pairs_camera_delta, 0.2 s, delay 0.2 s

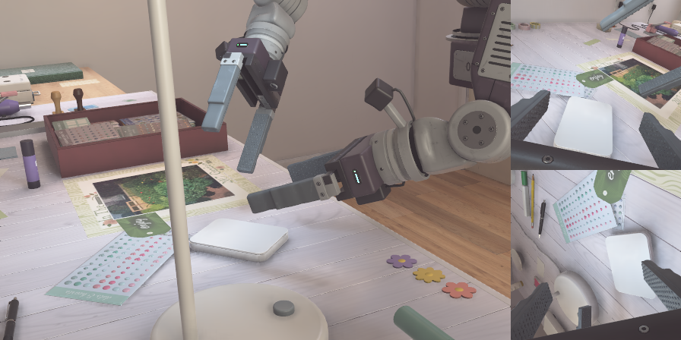R -34 -35 843, -28 89 -37, 36 45 81, 110. L 32 21 783, -82 23 53, 45 -30 84, 110. Camera 358, -5 -95 -31

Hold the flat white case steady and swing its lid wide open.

R: position x=+2 y=+31 z=+11 | L: position x=+2 y=+32 z=+11
